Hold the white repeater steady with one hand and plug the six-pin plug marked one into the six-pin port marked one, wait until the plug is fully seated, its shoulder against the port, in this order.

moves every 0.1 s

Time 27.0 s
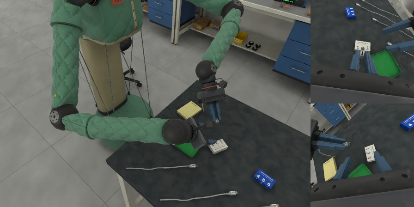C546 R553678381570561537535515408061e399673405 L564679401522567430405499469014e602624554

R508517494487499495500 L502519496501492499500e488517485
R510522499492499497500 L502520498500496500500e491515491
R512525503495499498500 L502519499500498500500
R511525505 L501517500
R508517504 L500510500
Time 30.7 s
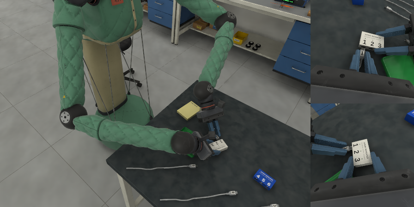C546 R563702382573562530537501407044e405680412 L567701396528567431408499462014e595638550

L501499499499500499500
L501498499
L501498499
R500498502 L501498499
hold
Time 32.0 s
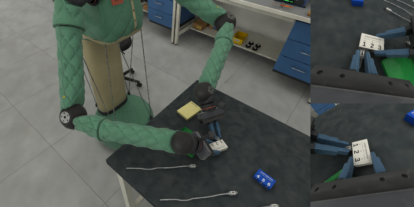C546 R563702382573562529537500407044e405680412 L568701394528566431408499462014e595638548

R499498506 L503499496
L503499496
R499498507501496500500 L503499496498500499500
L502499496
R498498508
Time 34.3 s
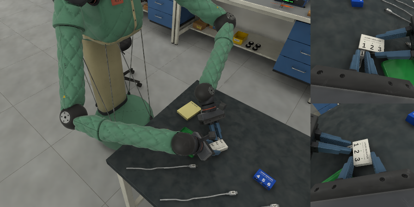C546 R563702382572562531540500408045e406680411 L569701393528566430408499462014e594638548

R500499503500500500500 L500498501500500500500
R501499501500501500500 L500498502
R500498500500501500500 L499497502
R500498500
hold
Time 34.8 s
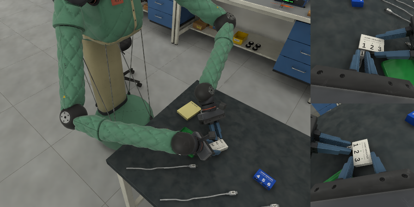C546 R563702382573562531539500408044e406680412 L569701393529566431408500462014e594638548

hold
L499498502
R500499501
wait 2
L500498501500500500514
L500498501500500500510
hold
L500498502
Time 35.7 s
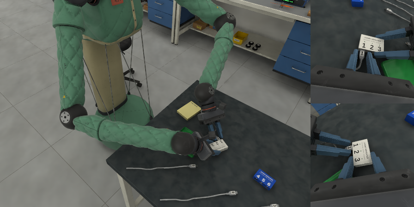C546 R563702382573562530538500408044e405680412 L568701393529566431408500462024e594638548

hold
hold
R500498501500500500515 L499497502
L499493503e500496496
L498487505500500500503e502494498
L497481508e504492501
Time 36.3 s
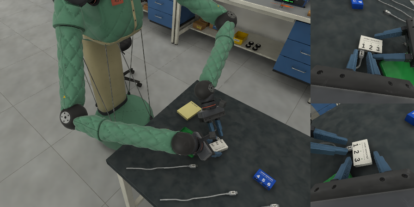C546 R563702382573562530538501408059e406680412 L568698394528566431408500462026e596636548

L496475512500500500515e506490504
L494468516e508487507
R499496502 L492465520500500500511e509487509
R498491501 L490465523e510486511
R494482499 L491469521500500500506e509486509
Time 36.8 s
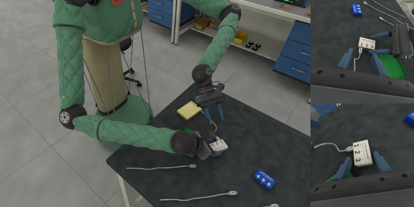C546 R562700382573562530538501408059e405680411 L564681404529566431408500462055e601629555

R490472497 L494473517
R486466495500500500505 L495481511
R482462493e494489491 L497489505
R480463492500499500511e493490492 L499495503
R482468494
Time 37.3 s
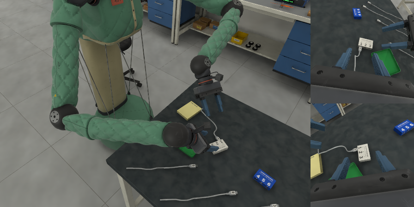C546 R554684378573562530538500408070e399674406 L562675408529566431408500462056e604625557

R486475496500500500500
R492483498
R496490500
hold
hold
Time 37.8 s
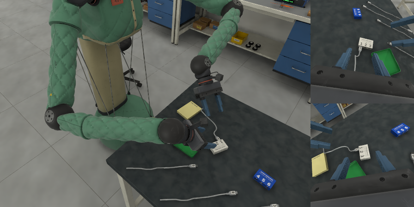C546 R550676377573562530538500408070e395671404 L562675408529566431408500462056e604625558

hold
hold
hold
R500498501
hold
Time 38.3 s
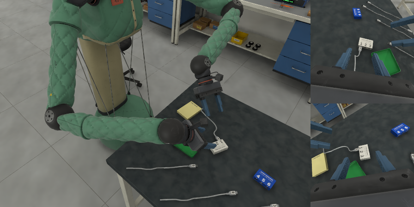C546 R550676376573562531538500408070e395671404 L562675408529566431408500462056e604625558

hold
hold
hold
hold
hold
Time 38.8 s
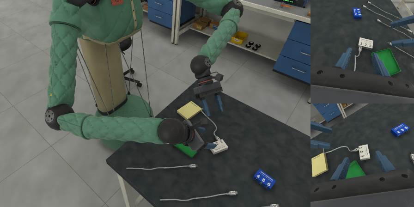C546 R550676377573562531538501408070e395671404 L562675408529566431408500462056e604625558

hold
hold
hold
hold
hold
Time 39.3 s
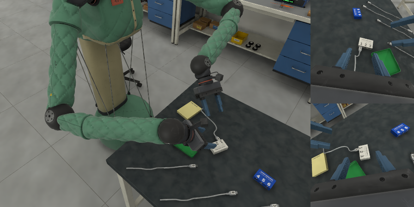C546 R550676377573562531538501408070e395671404 L562675408529566431408500462056e604625558

done
